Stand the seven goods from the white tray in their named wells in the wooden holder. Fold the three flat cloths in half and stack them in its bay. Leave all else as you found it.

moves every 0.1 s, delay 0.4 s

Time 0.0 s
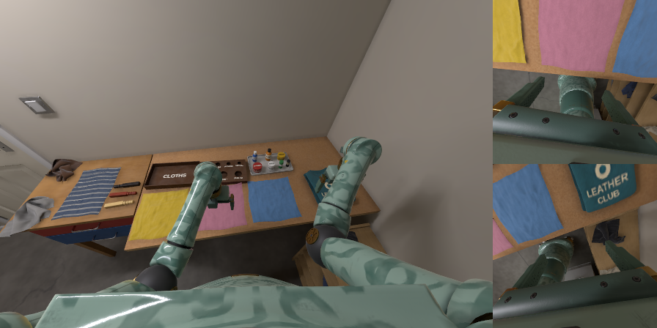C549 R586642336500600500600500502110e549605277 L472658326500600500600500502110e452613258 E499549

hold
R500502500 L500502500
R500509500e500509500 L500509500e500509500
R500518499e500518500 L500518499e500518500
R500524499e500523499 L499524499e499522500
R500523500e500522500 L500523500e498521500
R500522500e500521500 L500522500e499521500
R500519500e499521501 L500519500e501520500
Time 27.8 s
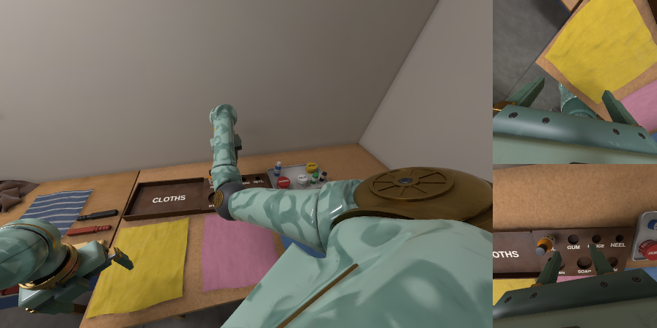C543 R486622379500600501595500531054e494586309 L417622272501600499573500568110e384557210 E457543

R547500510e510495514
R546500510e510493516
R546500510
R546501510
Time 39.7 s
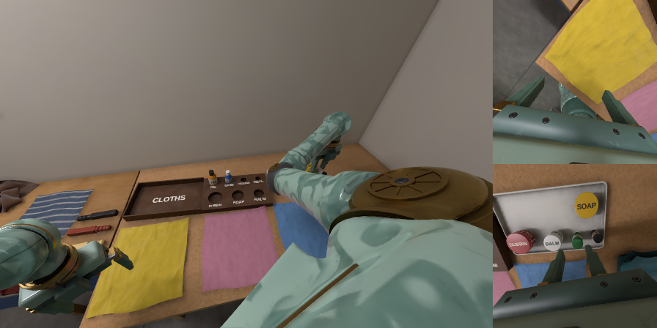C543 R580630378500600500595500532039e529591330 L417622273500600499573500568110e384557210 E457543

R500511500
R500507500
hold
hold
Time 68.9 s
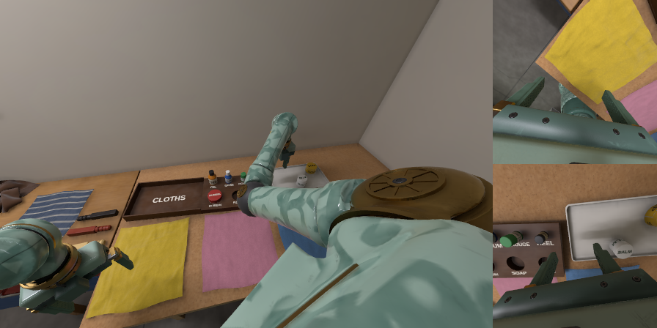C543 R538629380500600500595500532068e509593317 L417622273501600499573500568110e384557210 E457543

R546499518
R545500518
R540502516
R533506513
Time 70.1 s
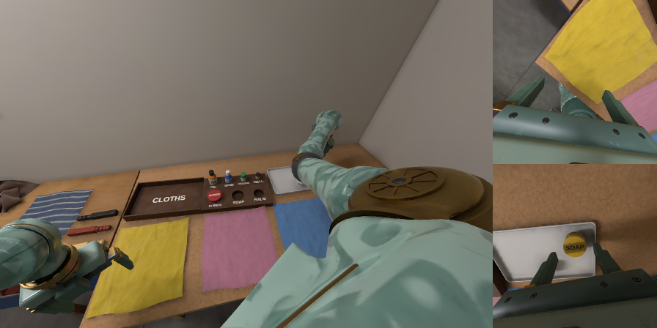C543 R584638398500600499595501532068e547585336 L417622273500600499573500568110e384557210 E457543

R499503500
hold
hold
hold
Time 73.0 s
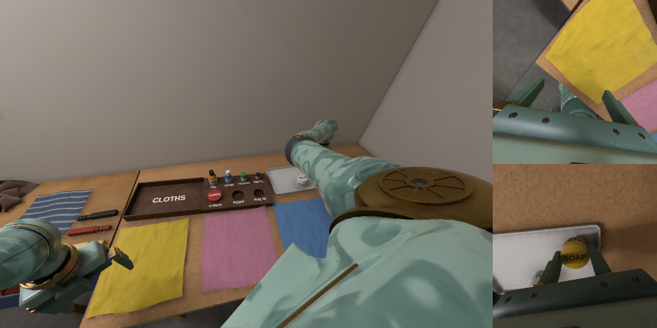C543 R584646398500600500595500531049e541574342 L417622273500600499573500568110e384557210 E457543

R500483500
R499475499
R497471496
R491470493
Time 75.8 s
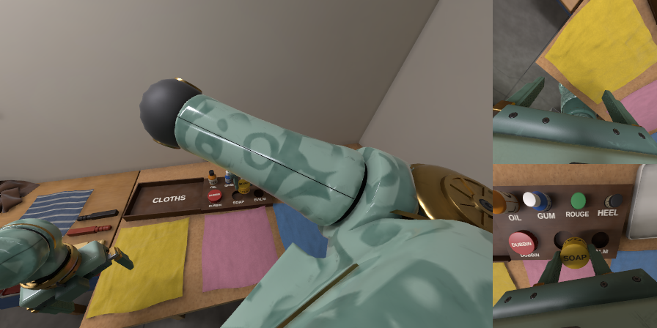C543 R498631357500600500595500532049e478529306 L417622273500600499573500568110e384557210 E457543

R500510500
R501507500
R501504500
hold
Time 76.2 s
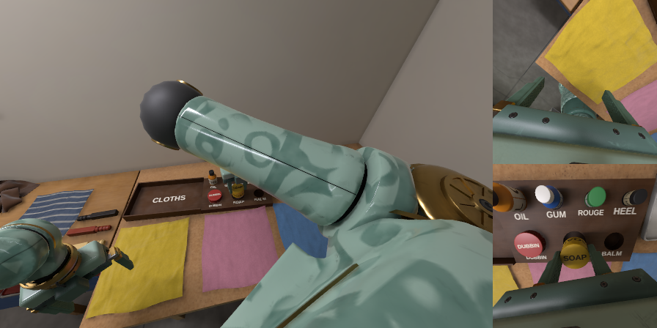C543 R493636355500600500595500532049e477529306 L417622273500600499573500568110e384557210 E457543

hold
hold
R500500501
R499500502
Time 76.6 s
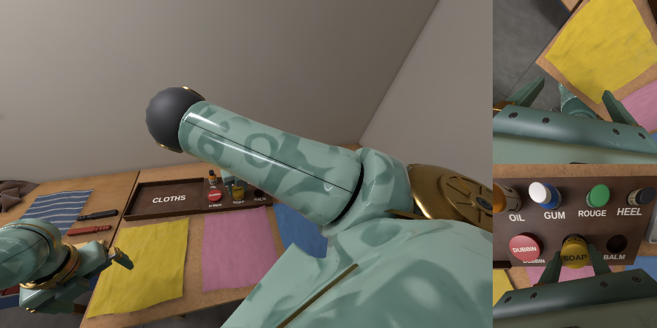C543 R494639356500600500595500532049e478532307 L417622273500600499573500568110e384557210 E457543

hold
R500500501
hold
hold
hold
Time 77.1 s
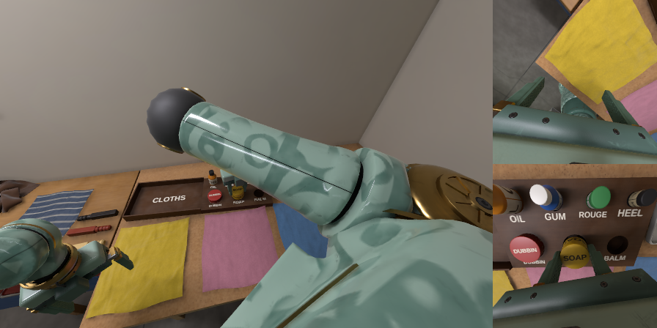C543 R493639356500600500595500532049e478532307 L417622273500600499573500568110e384557210 E457543

R500502500
R500505500
R501507500
R501507500
R500507500
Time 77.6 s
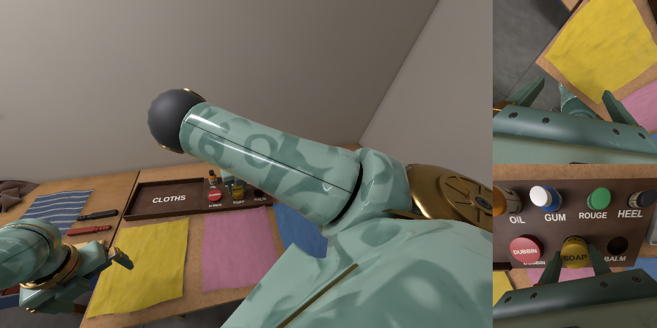C543 R493640356500600500595500532049e478532308 L417622273500600499573500568110e384557210 E457543

R500506500
R500504500
R500502499
R500501499
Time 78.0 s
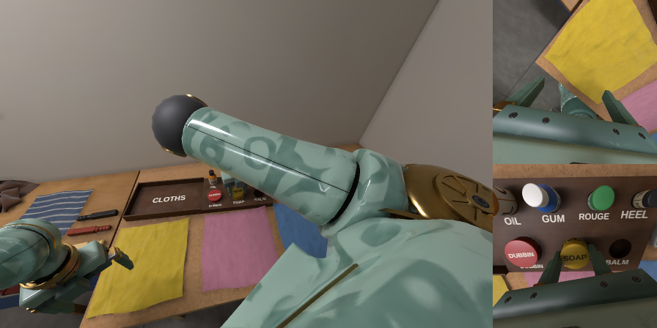C543 R493643356500600500595500532049e478535308 L417622273500600499573500568110e384557210 E457543

hold
hold
hold
R501499500500500500514
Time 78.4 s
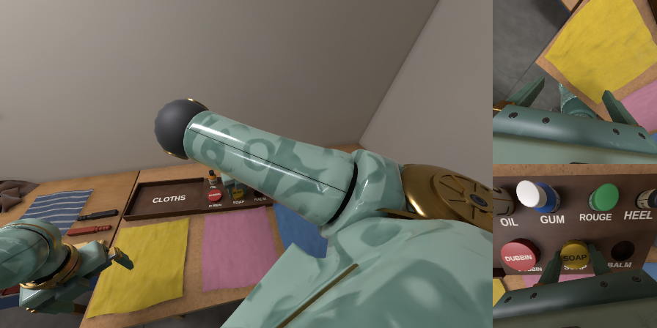C543 R493645356500600500595500532049e478537309 L417622273500600499573500568110e384557210 E457543

hold
hold
hold
hold
hold
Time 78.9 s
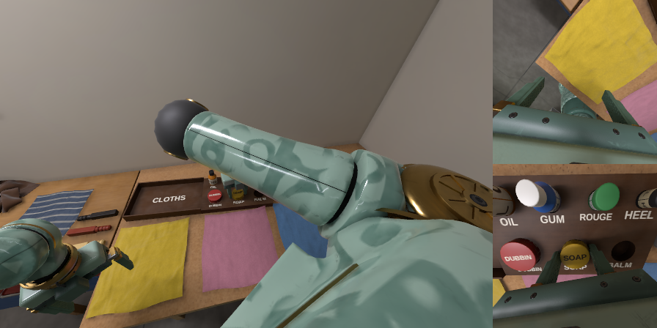C543 R493645357500600500595500532063e478537309 L417622273500600499573500568110e384557210 E457543

R500494499
R500488499
R501479500
R504473501e501478496
R514475503
R526481506
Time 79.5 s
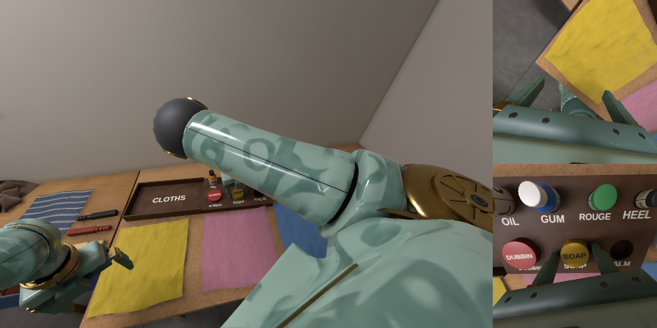C543 R493643356500600500595500532063e478536309 L417622273500600499573500568110e384557210 E457543

R537489510
R545497512
R548500513e523496531
R548500513
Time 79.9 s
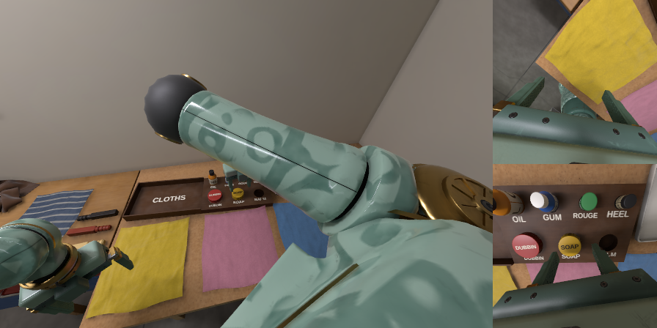C543 R498633358500600500595500532063e479528308 L417622273501600499573500568110e384557210 E457543

R547499513e520507525
R548499512e517513521
R548500512e517515520
R548500513e524510523
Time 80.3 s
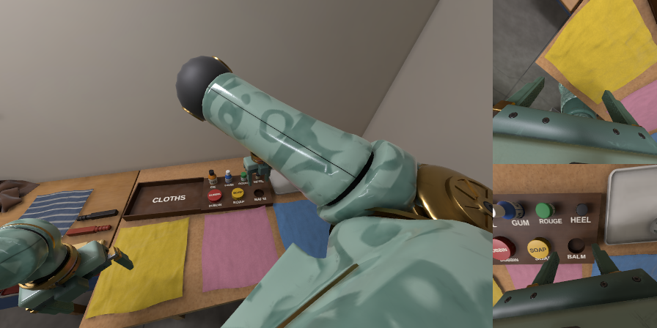C543 R517631363500600500595500532063e487524318 L417622272501600499573500568110e384557210 E457543

R547500513
R546499513
R544500512
R540501511
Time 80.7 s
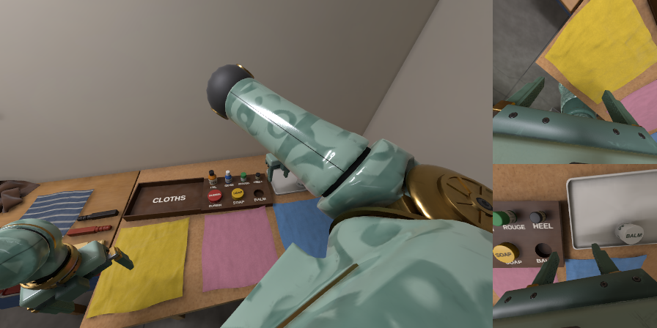C543 R538632369500600500595500532063e495529329 L417622273501600499573500568110e384557210 E457543

R530506508
R519513505e520509510
R510517503e512511506
R504519501
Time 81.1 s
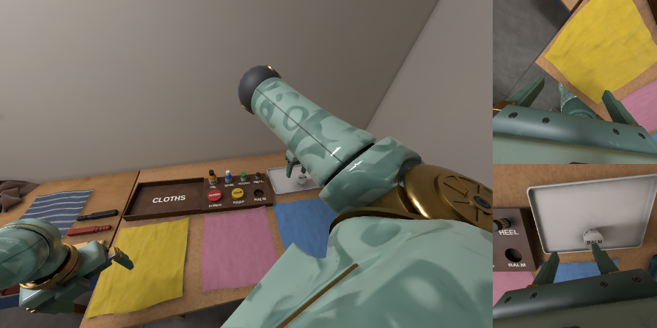C543 R558631374500600500595500532063e509532339 L417622273500600499573500568110e384557210 E457543

R501519500
R500516500
R500510500
R500506499
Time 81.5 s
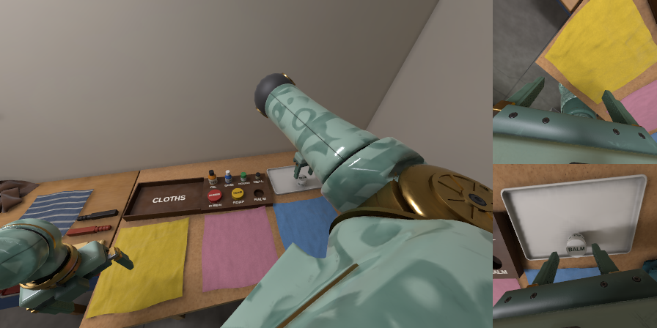C543 R566638376500600500595500532063e518537344 L417622273500600499573500568110e384557210 E457543

R500503499
hold
hold
R500499500500500500496
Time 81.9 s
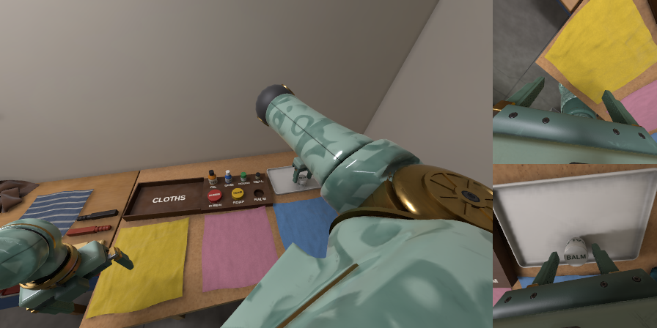C543 R566644376500600500595500532063e519542344 L417622273500600499573500568110e384557210 E457543

hold
hold
R500500500500500500496
hold
R500499499500500500496
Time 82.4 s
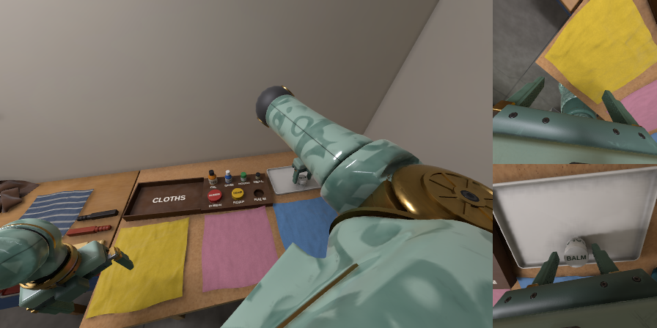C543 R566644376500600500595500532058e519543345 L417622273500600499573500568110e384557210 E457543

hold
R500500500500500500496
R501500500
R501500500500500500496
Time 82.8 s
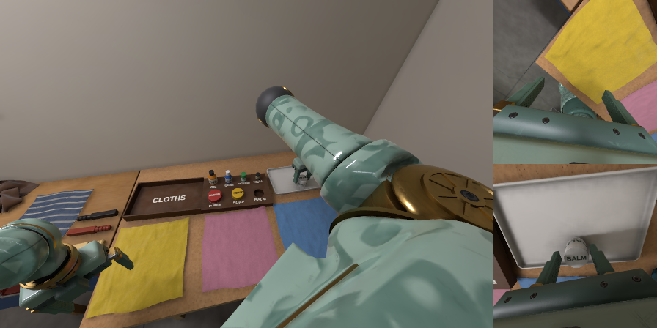C543 R566644376500600500595500532050e519543345 L417622273500600499573500568110e384557210 E457543

hold
R500499499500500500496
hold
R500499500501500500496
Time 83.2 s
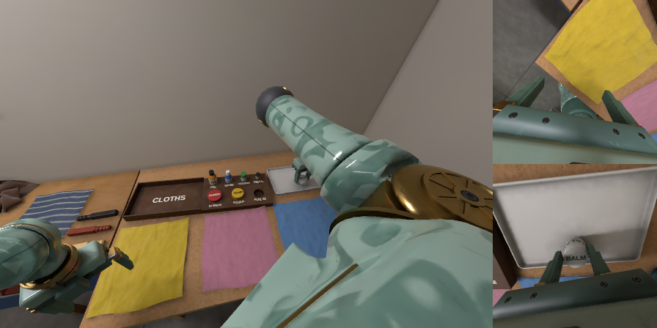C543 R566644376501600500595499532042e519543344 L417622273500600499573500568110e384557210 E457543

hold
hold
R500495499
R500490499
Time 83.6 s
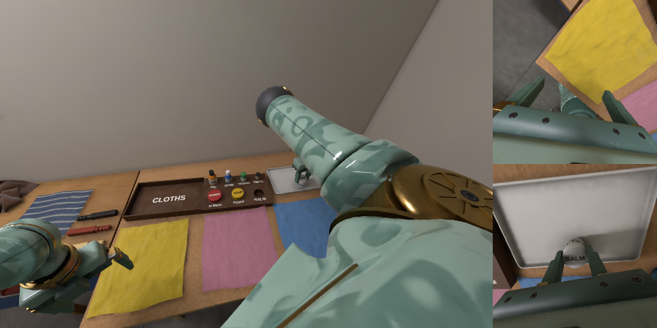C543 R566644376501600501595499532041e519543344 L417622273500600499573500568110e384557210 E457543

R500482499
R498475499
R491475496
R481480493e484481491
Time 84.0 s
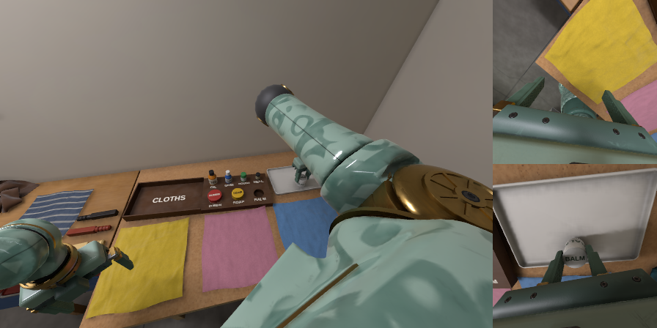C543 R566643376501600501595499532041e519542344 L417622273500600499573500568110e384557210 E457543

R469488489499500500500e477485487
R460496486
R457499484
R457499484
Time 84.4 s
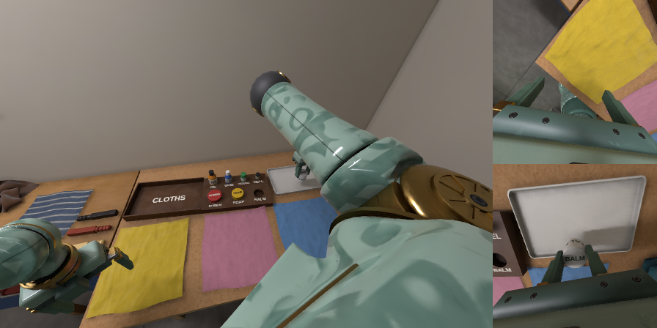C543 R563633375501600501595499532041e515535343 L417622273500600499573500568110e384557210 E457543

R459500485e473495478
R460500485
R462499486
R465499487
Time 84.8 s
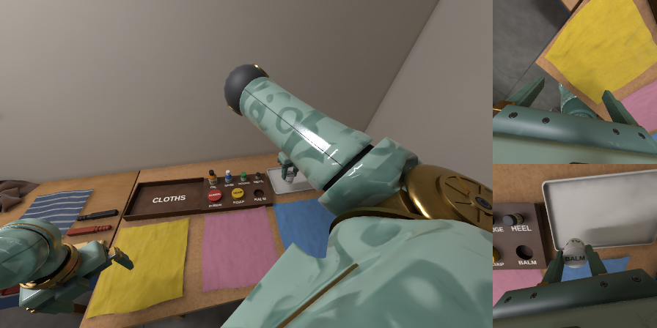C543 R546631369501600500595499532041e503531335 L417622273500600499573500568110e384557210 E457543

R470500489
R474500491
R479502492e492499489
R485504494e495500493
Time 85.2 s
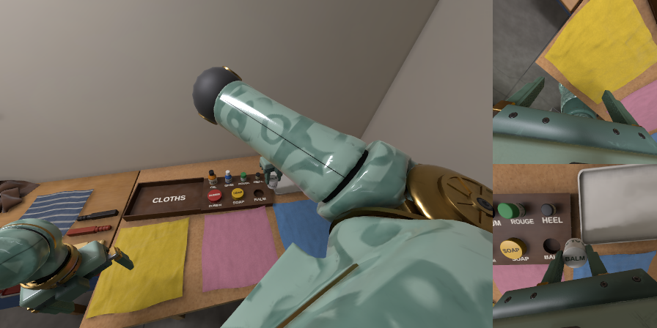C543 R528632363501600500595499532041e490529324 L417622273500600499573500568110e384558210 E457543

R492507497500500501500
R497510499
R500509500
R501505500
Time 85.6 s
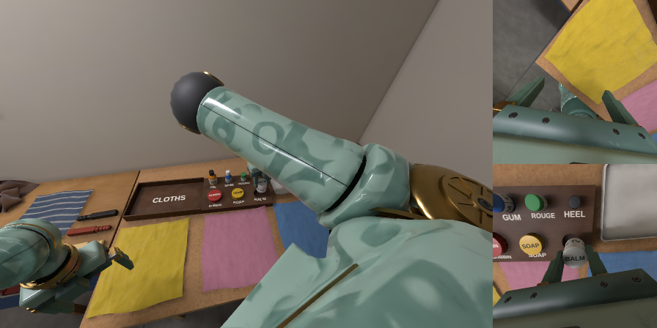C543 R517632359500600500595500531041e484529316 L417622273500600499573500568110e384557210 E457543

hold
hold
R500500500
hold
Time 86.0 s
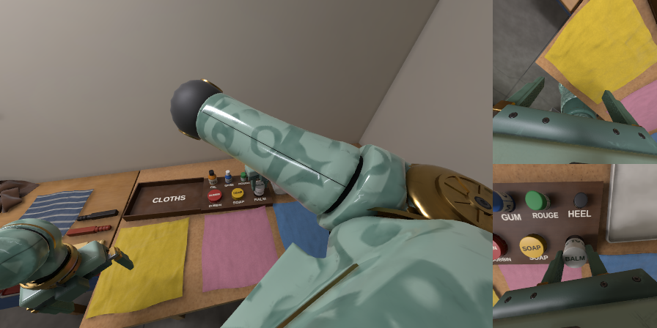C543 R516636359500600500595500532041e483532316 L417622273500600499573500568110e384557210 E457543

hold
R501501500
R501503500
R500503500
R500502500
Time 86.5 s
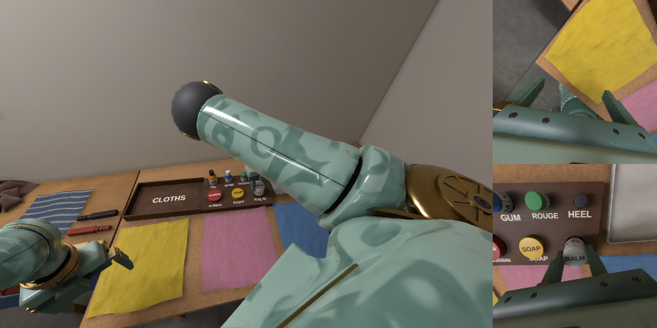C543 R516637359500600500595500532041e483532316 L417622273500600499573500568110e384557210 E457543

hold
hold
hold
R501501499
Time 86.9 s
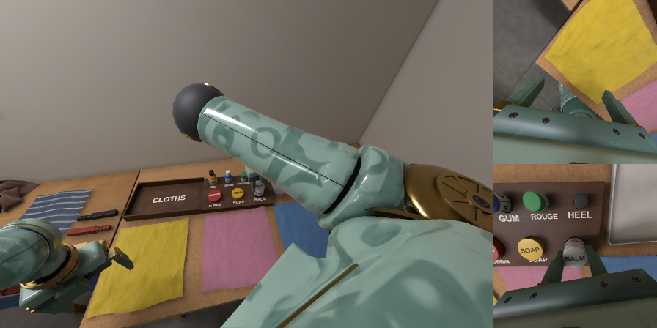C543 R516638359500600500595500532041e483533317 L417622273500600499573500568110e384557210 E457543

R501504499
R500506499
R500506500
R500506500
R500506500
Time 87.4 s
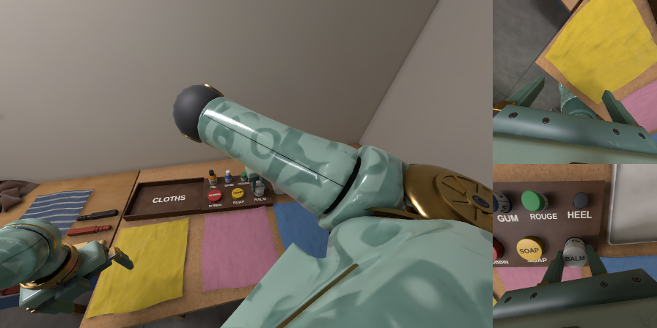C543 R516639359500600500595500532041e483534317 L417622273500600499573500568110e384557210 E457543

R500506500
R501504500
R501502499
R500501499
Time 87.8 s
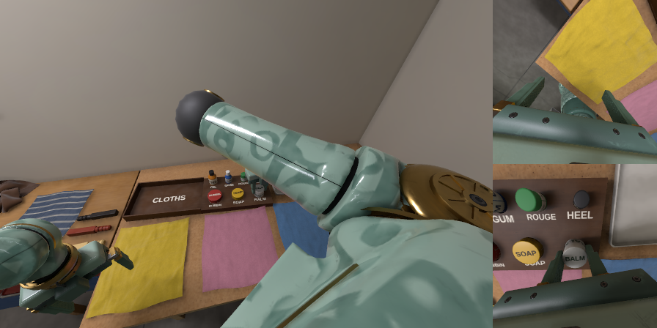C543 R516642359500600500595500532041e483536317 L417622273500600499573500568110e384557210 E457543

hold
R500500500
hold
hold
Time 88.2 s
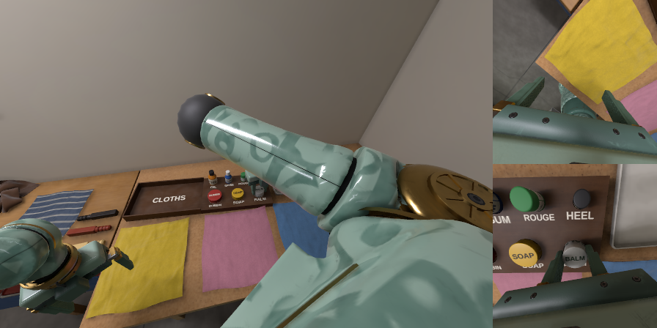C543 R516643359500600500595500532041e484538318 L417622273500600499573500568110e384557210 E457543

R501500500500500500517
hold
hold
hold
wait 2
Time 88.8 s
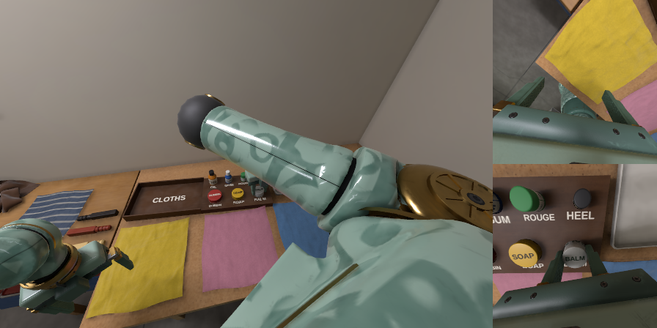C543 R516644359500600500595500532041e484538318 L417622273500600499573500568110e384557210 E457543

R500495500
R500490499
R500483499
R500476499e499480495
R500468498e501473495
R502462497
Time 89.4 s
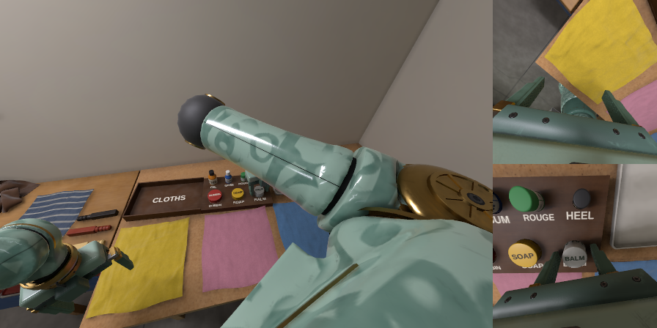C543 R516643359500600500595500532058e484538318 L417622273500600499573500568110e384557210 E457543

R503460495
R504461494
R504466494
R504471495
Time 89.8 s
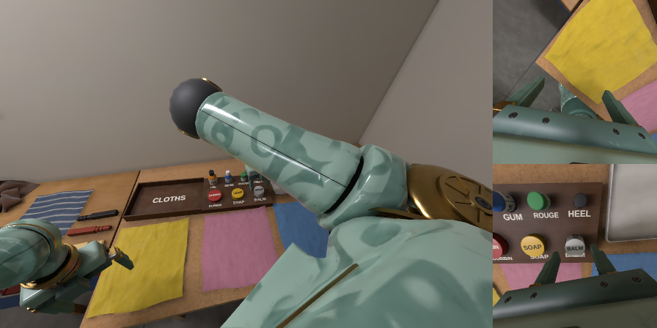C543 R516633359500600500595500532058e483529315 L417622273500600499573500568110e384558210 E457543

R503477495e503482492
R502482496
R502487498
R501492499
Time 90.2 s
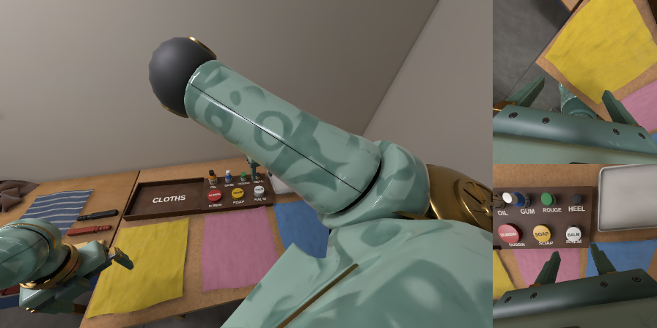C543 R517616357500600500595500532058e483517310 L417622273500600499573500568110e384557210 E457543

hold
hold
hold
B499499497
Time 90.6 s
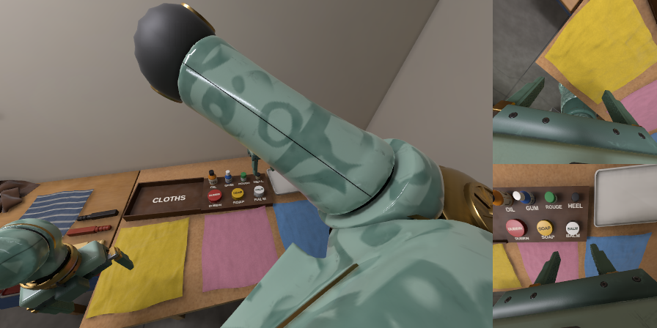C543 R518608355500600500595500532058e484511306 L417622273500600499573500568110e384558210 E457543

B498496487
B496491474
B494487461
B492484449
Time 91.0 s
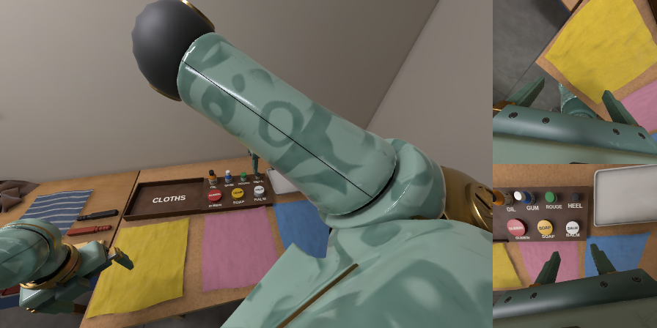C543 R518607355500600500595500532058e484511306 L417622273501600499573500568110e384558210 E457543

B490481440
R501499499 B489479433
B488477428
B487477427
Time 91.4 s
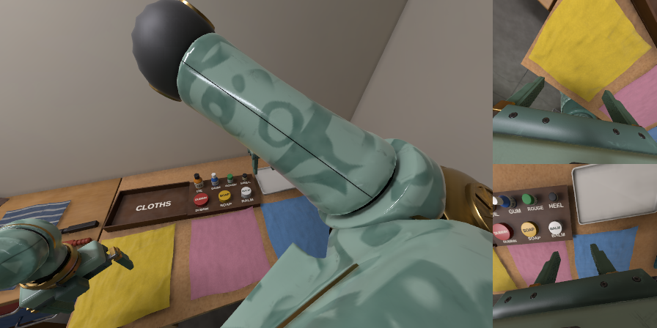C543 R518607355500600500595500532058e481511305 L417622273501600499573500568110e383557207 E457543

B488477428
B489478432
B490480438
B491483448
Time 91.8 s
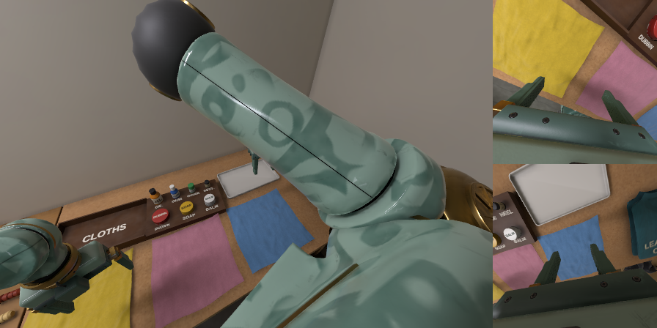C543 R518607355500600500595500532058e480511304 L417622273501600499573500568110e383557205 E457543

B493487459
B495491471
B498495484
hold
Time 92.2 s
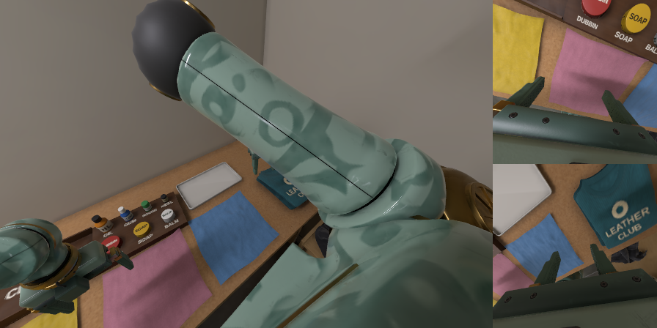C543 R518607355499600500595501532058e481511305 L417622272500600499573500568110e383557206 E457543

hold
hold
hold
hold
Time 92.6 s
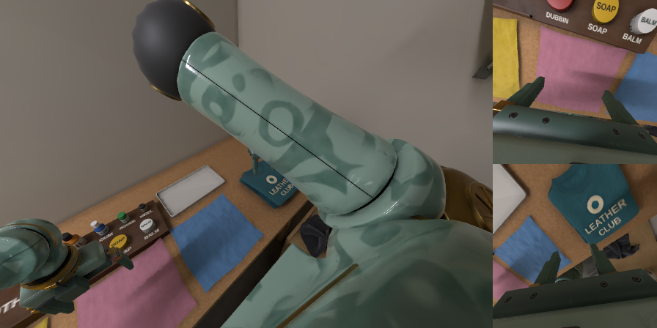C543 R518607355499600500595501532058e483511306 L417622273500600499573500568110e384557209 E457543

hold
hold
E502501
E518503
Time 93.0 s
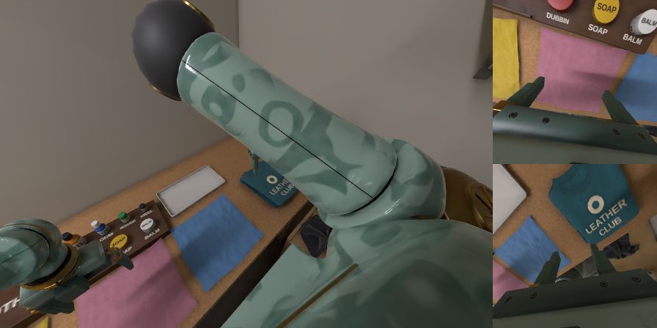C543 R518607355500600500595500532058e484511306 L417622273500600499573500568110e384557210 E457543

E547506
E581511
E608514
E620516
E614515
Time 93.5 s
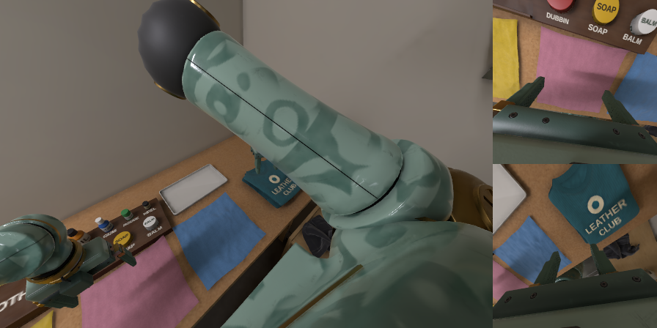C544 R527607354500600500597500525058e489511307 L420622279500600499578500562110e383557218 E461544

E590512
E556507
hold
hold
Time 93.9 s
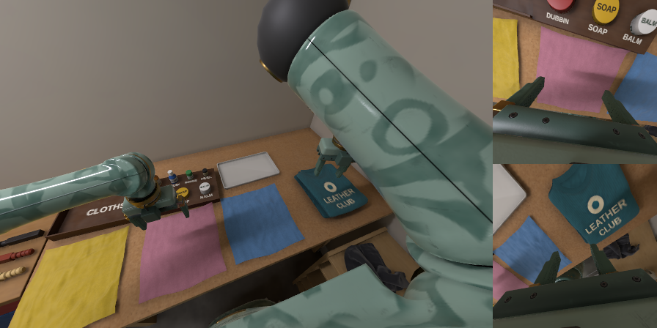C547 R575606333500600500599500483058e522510306 L447621308500600499597500525110e388556269 E485547

hold
hold
hold
hold
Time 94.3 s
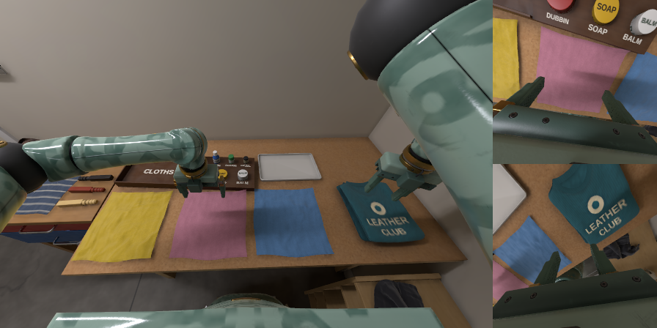C549 R598605312500600500591500459058e540509299 L468620320500600499600500500110e401556296 E500549

hold
R503500499
R509500498499499498500
R517501496497499495500e499512505
R526501494496498493500e499520508
R534500493495496491500e502526510
R541498491493495489500e502531511
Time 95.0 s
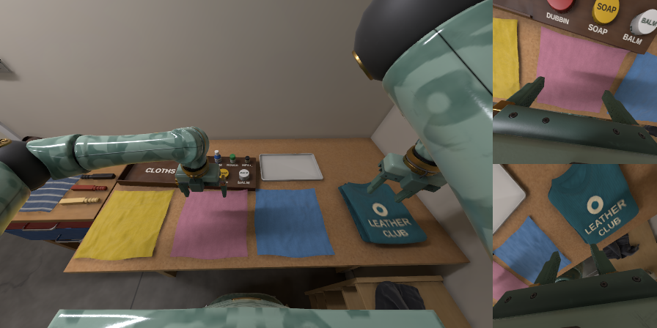C549 R600605311500600500591500459058e541509299 L469620320500600499600500500110e402556297 E500549

R546496490491493487500e501536510
R548492490489491485500e502543509
R549487491487489483500e503548507
R548484494485487482500e502553504
